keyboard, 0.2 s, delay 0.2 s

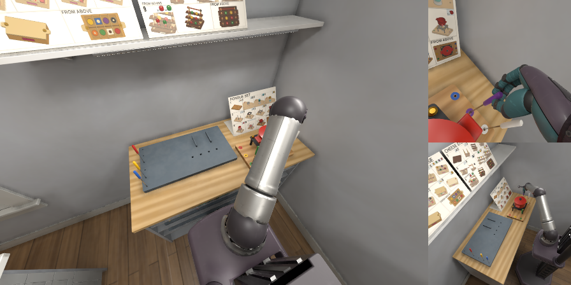R 495 626 695, 5 100 6, 74 -8 67, 2, tips 16 38 124, 24 59 126, 6 51 124, -10 38 58, -22 41 51. Base. Camera 832, 0 76 65, 100 0 0

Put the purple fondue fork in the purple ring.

> f4 s1 i1 x2
